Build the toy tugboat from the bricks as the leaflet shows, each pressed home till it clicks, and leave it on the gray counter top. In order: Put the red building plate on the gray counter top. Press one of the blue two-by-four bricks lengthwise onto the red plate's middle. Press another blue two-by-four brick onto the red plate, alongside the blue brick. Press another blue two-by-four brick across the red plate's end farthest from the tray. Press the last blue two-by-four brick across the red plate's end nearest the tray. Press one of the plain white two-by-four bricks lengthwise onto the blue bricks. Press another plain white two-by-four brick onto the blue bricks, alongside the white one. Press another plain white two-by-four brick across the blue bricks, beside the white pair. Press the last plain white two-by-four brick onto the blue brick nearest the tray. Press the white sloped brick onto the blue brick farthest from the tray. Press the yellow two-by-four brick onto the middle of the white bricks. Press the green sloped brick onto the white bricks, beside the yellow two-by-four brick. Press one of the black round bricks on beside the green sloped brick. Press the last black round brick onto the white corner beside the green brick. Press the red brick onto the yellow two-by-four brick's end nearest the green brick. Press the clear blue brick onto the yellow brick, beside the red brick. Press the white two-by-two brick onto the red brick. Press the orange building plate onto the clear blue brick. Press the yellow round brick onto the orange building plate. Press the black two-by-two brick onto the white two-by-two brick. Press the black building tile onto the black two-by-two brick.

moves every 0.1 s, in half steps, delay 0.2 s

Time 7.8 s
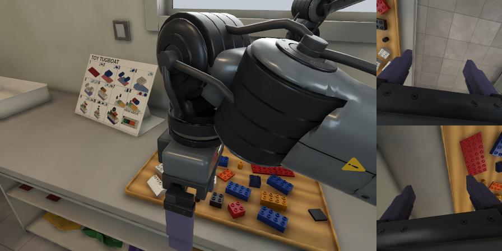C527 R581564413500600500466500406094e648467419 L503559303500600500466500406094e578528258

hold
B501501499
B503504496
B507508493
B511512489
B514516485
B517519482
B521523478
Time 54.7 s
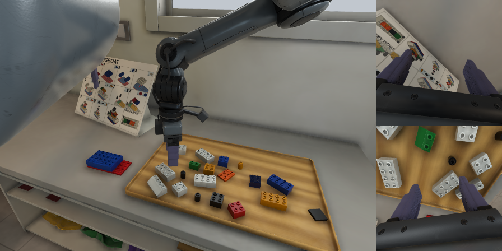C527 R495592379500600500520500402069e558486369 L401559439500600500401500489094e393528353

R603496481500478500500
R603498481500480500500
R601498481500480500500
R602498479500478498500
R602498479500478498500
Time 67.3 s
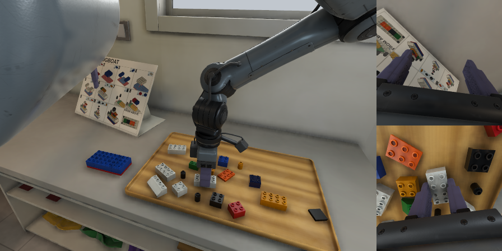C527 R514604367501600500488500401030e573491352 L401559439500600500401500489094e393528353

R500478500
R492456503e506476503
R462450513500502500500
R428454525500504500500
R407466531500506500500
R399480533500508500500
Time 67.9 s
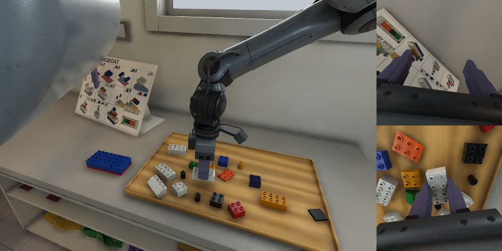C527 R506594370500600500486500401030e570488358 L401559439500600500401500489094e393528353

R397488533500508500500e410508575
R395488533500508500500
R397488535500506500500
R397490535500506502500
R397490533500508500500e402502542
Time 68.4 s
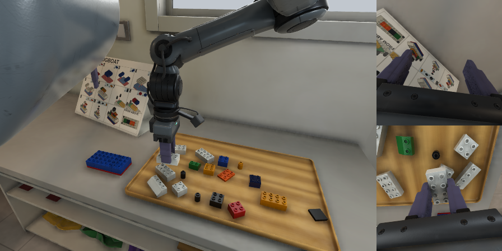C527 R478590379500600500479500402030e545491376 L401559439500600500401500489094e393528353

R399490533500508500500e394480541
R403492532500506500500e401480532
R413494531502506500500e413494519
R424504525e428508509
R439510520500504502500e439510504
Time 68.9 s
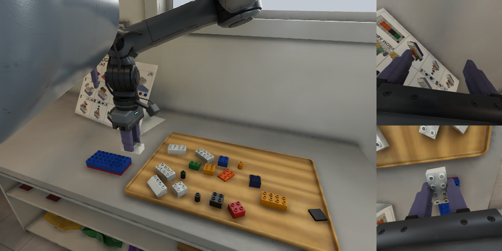C527 R453588387500600500473500404030e518489385 L401559439500600500401500489094e393528353

R462520513
R481524506500502500500
R494518501
hold
hold
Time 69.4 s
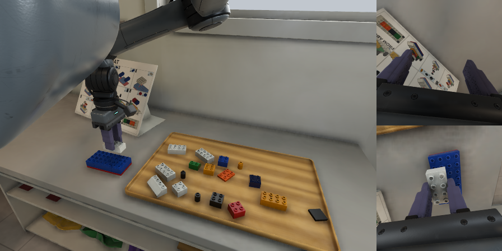C527 R441592390500600500470500404030e507492385 L401559439500600500401500489094e393528353

hold
R500504500
R500510500
R500516498
R500516500
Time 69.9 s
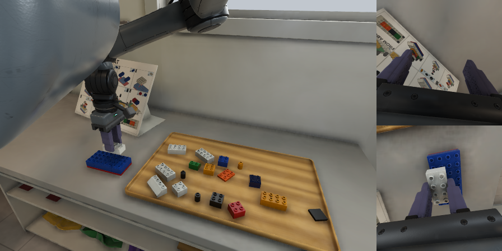C527 R442593390500600500470500404030e507493385 L401559439500600500401500489094e393528353

R500516500
R500516500
R500514500
R500510500
R500508500
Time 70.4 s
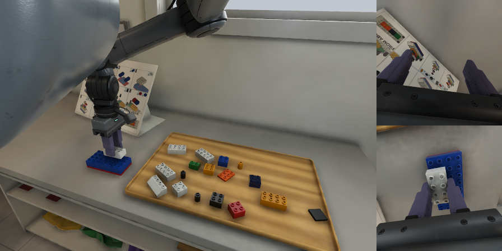C527 R442597390500600500470500404030e507495385 L401559439500600500401500489094e393528353

R500506500
R500506500
R500506498
hold
hold
R502520496
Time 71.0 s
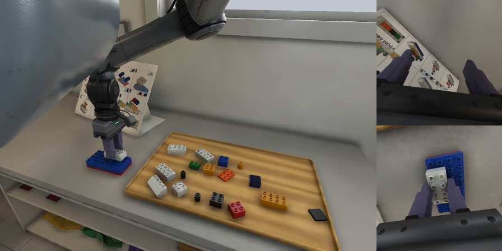C527 R442599390500600500470500404030e506496384 L401559439500600500401500489094e393528353

R503530494
R505530493
hold
hold
hold
R502514496
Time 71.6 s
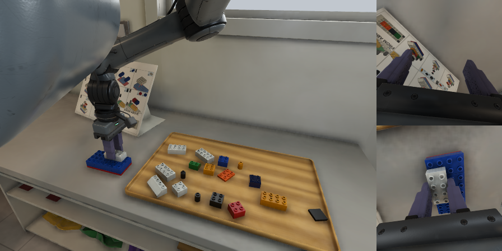C527 R442599390500600500470500404030e507497384 L401559440500600500401500489094e393528353

R500502500500500500510
R500500500500500500507
hold
hold
hold
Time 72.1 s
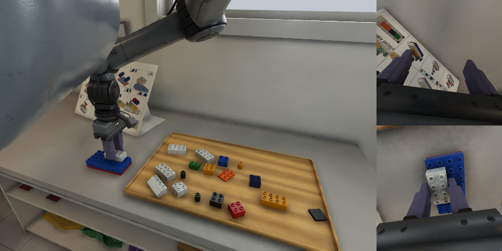C527 R442599390500600500470500404037e507497384 L401559439500600500401500489094e393528353

hold
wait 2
R502478500500498500500
R506460503500494500503e509470507
R519460506500482500500
R531470510500470500506
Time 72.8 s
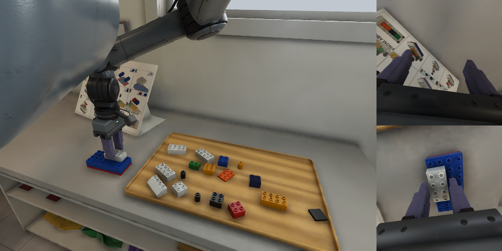C527 R442595391500600500472500404037e508494385 L401559439500600500401500489094e393528353

R537482511500464500500
R537490511500462500503
R537494511500462500500
R537496511500462498503
R537500511500462498500
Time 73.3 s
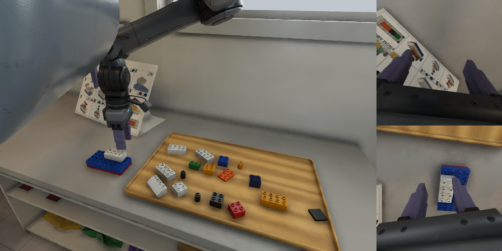C527 R451590394500600500505500400046e517487386 L401559439500600500401500489094e393527353

R535500511500462500503
R537500511498462500500e524478499
R537502513498462500500
R537502513500464500500
R537500511500464500505
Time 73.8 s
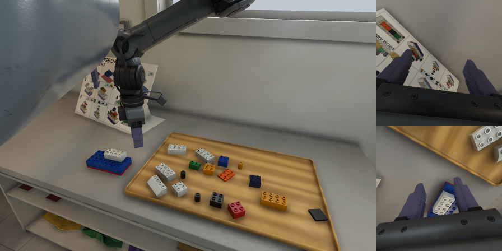C527 R462590397500600500541500409052e523482386 L401559439500600500401500489094e393528353

R537500511500462500500
R537500511500462500503
R537500511500462500500
R537502513500462500503
R535502512500462500500
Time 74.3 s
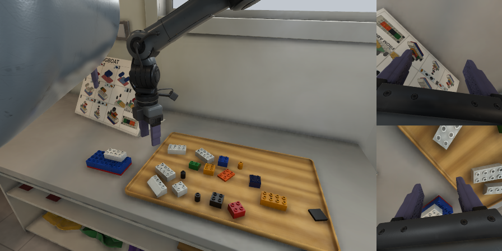C527 R472590400500600500570500429060e530479384 L401559439500600500401500489094e393528353

R537502511500464500503e517482496
R537502511500464500500e525488491
R537502511500462500503e534506486
R537504511500462500500
R537508513500462500500
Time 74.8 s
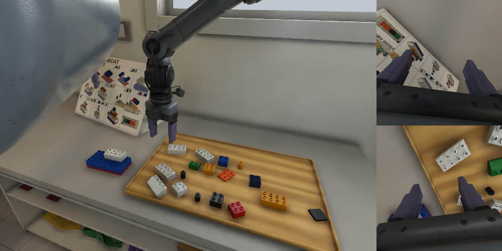C527 R482590403500600500591500458069e537477382 L401559439500600500401500489094e393528353

R537512511500462500500e521510491
R535514511500464500504e526518487
R525522507500474500500e515516492
R515526506500484500500e504510497
R506518503500492500500e496506501
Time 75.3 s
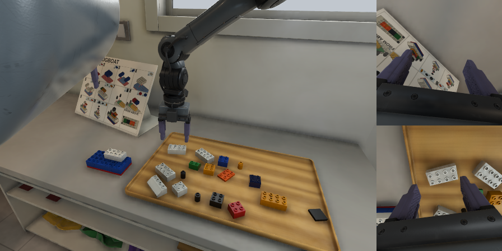C527 R491594406500600500599500489073e543479380 L401559439500600500401500489094e393528353

hold
R500500500
hold
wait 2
R500516500
R500532500
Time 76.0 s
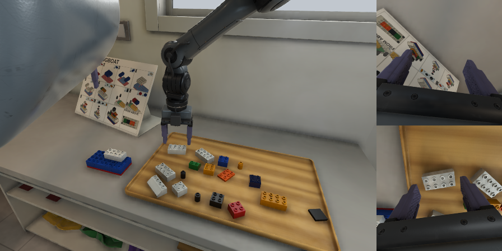C527 R492597407500600500600500493073e542480380 L401559439500600500401500489094e393528353

R498534498
R500528500
R500516500e505518495
R500506500e507510495
hold
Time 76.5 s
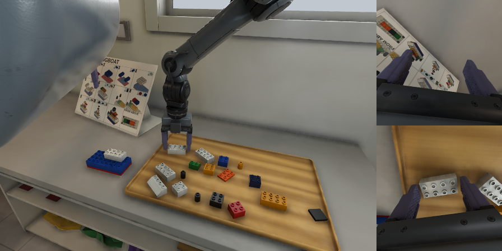C527 R492604406500600500600500493073e541485380 L401559439500600500401500489094e393528353

R500500500500500500476
hold
hold
hold
hold
hold
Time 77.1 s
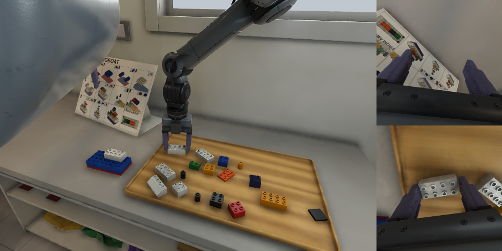C527 R492604406500600500600500493063e541486379 L401559439500600500401500489094e393528353

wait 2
R498480500
R494460499
R471450490500504500500
R443450475500508500500
R422462464500510500500
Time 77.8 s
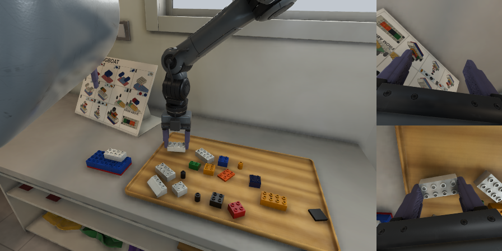C527 R491598406500600500600500492062e542482380 L401559439500600500401500489094e393528353

R412476463500510500500
R408486460500512500500e437504522
R406486460500512500500e431504521
R408486460500510500500e429510517
R410488460500510500500e430512513
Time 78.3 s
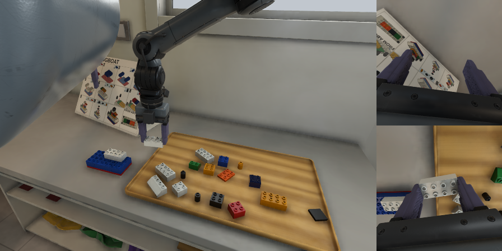C527 R468590396500600500598500482062e528482385 L401559439500600500401500489094e393528353

R416492463500510500500e426508511
R424496466500510500500
R435504470500508500500
R448510477500506500500
R467518488500504500500
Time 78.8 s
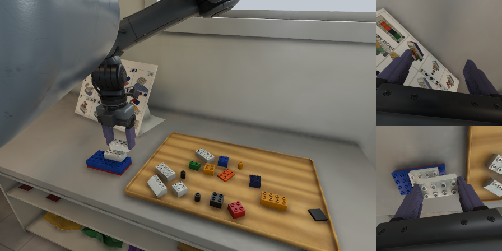C527 R445588385500600500596500473062e509485387 L401559439500600500401500489094e393528353

R485522494
R496516498
hold
hold
hold
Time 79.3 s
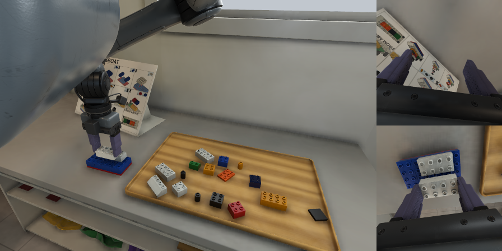C527 R439592383500600500596500471062e504489386 L401559439500600500401500489094e393528353

R500506500
R500512500
R500514500
R500514500
R500516500
R500516500
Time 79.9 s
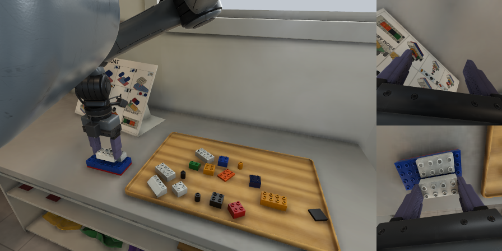C527 R439594383500600500596500471062e503490386 L401559439500600500401500489094e393528353

R500514502500502500500
R502512502
R500508500
R500506500
R500506500
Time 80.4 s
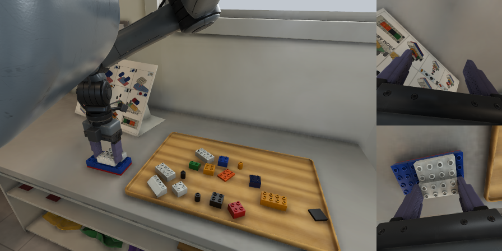C527 R439598383500600500595500470062e503493385 L401559439500600500401500489094e393528353

R500506500
hold
hold
R502520496
R505530495
R505528495
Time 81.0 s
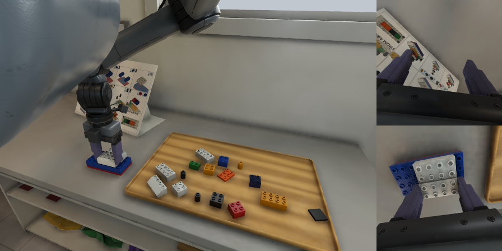C527 R439599383500600500595500470063e503493385 L401559440500600500401500489094e393528353

hold
hold
hold
R502514496
R500502500500500500510
R500500500500500500507
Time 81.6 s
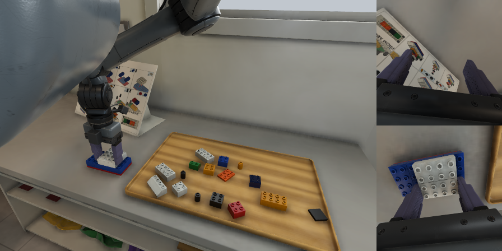C527 R439600383500600500595500470062e503494385 L401559440500600500401500489094e393528353

hold
hold
hold
hold
hold
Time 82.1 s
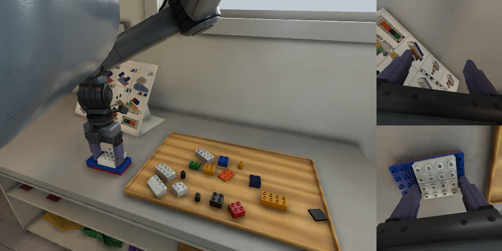C527 R439600383500600500595500470072e503494385 L401559439500600500401500489094e393528353

hold
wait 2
R502478500
R510458499500502500500
R541456495500514500500e548470506
R578464488500526500500e578472502
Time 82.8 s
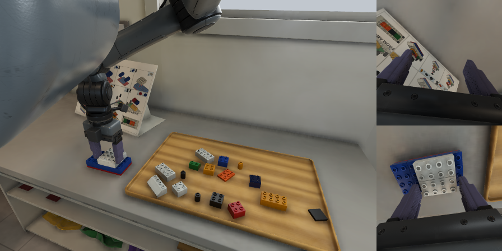C527 R440595383500600500595500470069e505491386 L401559439500600500401500489094e393528353

R599480482500534500500
R605494481498536500503
R603502481498536500500
R601506485500534500500
R593512484500532500500
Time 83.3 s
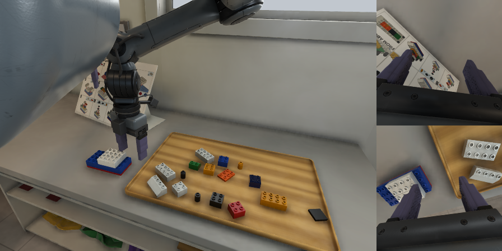C527 R465590379500600500582500442069e531487383 L401559439500600500401500489094e393528353

R580518486500528500500
R556526491500518500500
R531532496500510500500e518506488
R512522500e498504498
Re498502500
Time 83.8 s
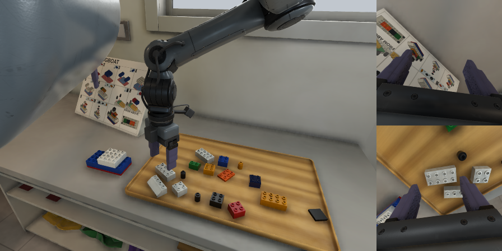C527 R484596376500600500567500426072e548489375 L401559439500600500401500489094e393528353

hold
hold
R500516500
R498532500498502500500
R498534498
R500528500500500500500
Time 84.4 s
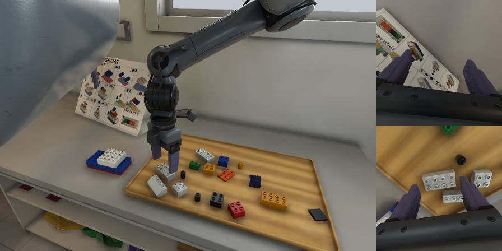C527 R484600376500600500567500425072e547491375 L401559439500600500401500489094e393528353

R502516500
hold
hold
R500500500500500500477
hold
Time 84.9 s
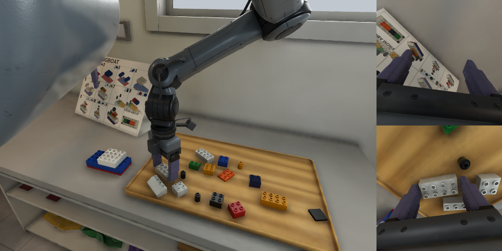C527 R484604376500600500567500425072e546494375 L401559439500600500401500489094e393528353

hold
hold
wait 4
R500482502
R496462501500502500500
R479450507500512500500
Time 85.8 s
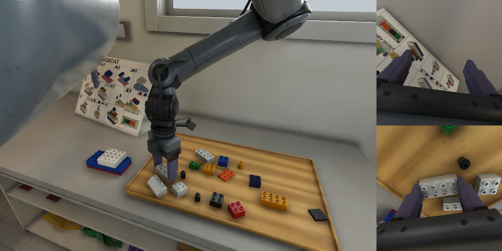C527 R484602376500600500567500425062e547493375 L401559439500600500401500489094e393528353

R456448513500522500500
R442462515500530498500
R435478516500534498500
R433486516500536500500e440502525
R435490518500534500500e441504521
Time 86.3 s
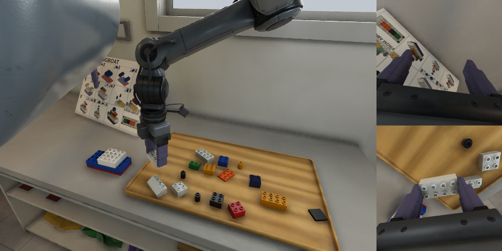C527 R474592379500600500552500414062e538490380 L401559439500600500401500489094e393528353

R435492520500534500500e441508517
R435492518500534500500e442506515
R435492516500536500500e440498514
R437492516500534500500e438486514
R435492518502534500500e434486512
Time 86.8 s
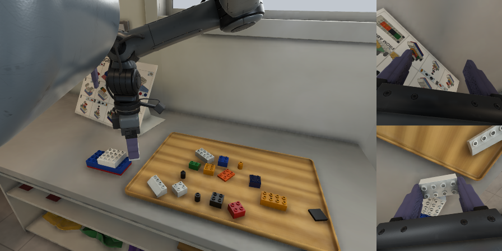C527 R456589383500600500521500402062e521491384 L401559439500600500401500489094e393528353

R435494520502534500500
R435496518500534502500
R437498516500534502500
R442506515500532500500
R448512514500528500500
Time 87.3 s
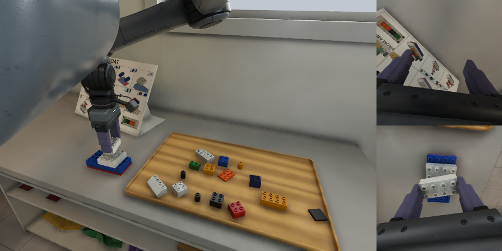C527 R438587388500600500488500401062e504491386 L401559439500600500401500489094e393528353

R467518508500518500500
R485522504500508500500
R498516502
hold
R500500500
